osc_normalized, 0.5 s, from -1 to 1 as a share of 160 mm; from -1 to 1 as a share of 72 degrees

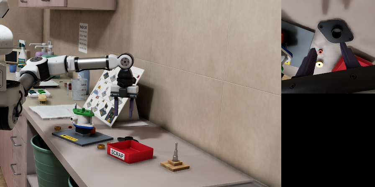R 768 97 1038, 1 0 -100, 77 -64 1, 50. Base. Camera -60 -1390 1434, 51 84 -18, 86 -51 6

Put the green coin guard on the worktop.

[-0.543, 0.475, 0.184, 0.000, 0.000, 0.000, 0.57, 0.000, 0.000, 0.000]
